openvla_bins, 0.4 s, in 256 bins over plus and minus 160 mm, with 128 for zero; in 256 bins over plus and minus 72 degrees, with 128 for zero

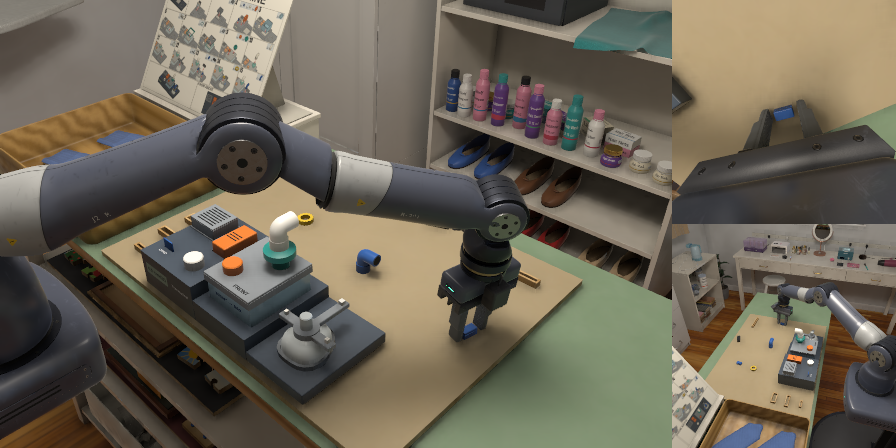R 200 154 1003, -4 78 62, 84 -31 44, 38. Base. Camera 716, -2 -83 -56

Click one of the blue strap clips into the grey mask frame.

128 128 128 128 128 128 0 128 128 128
